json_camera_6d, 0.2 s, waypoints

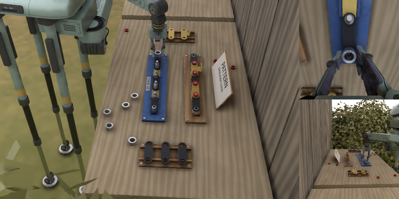R 42 -240 1819, 1 73 68, -100 -3 5, 31. Base. Camera 1125, -1 -73 -68
{"arm": {"position": [0.042, -0.240, 1.819], "rotation": [-0.055, 0.679, -0.732, -0.998, -0.031, 0.046], "gripper": 0.031}, "base": [0.000, 0.000, 0.000]}

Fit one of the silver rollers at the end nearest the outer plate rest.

{"arm": {"position": [0.042, -0.236, 1.823], "rotation": [-0.061, 0.680, -0.730, -0.998, -0.036, 0.050], "gripper": 0.020}, "base": [0.000, 0.000, 0.000]}
